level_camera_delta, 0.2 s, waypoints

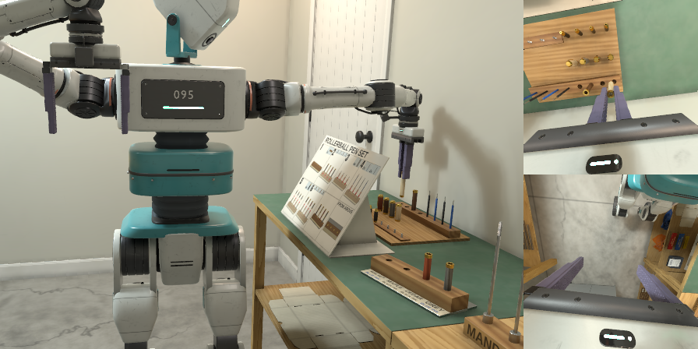R -347 135 1040, 0 100 0, 98 0 20, 128. L 497 349 1713, 1 100 0, -27 0 96, 15. Base. Camera 486, 1 21 98, 100 -3 0

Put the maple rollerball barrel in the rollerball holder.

R500500499500500500500 L490477456500500500485 B500500500
